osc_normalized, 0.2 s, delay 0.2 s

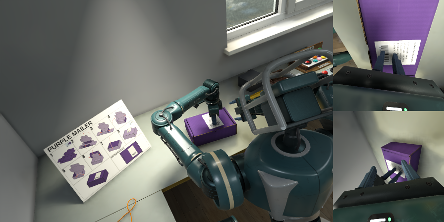R 443 -28 951, 75 18 -63, -64 -1 -77, 70. L 485 67 890, 0 -1 -100, 97 -25 1, 22. Base. Camera -367 358 1698, 79 -6 -61, -22 -96 -19

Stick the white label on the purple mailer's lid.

[0.000, 0.000, 0.000, 0.000, 0.000, 0.000, -0.27, 0.004, 0.002, -0.004, -0.002, 0.007, -0.012, 0.60, 0.000, 0.000, 0.000]
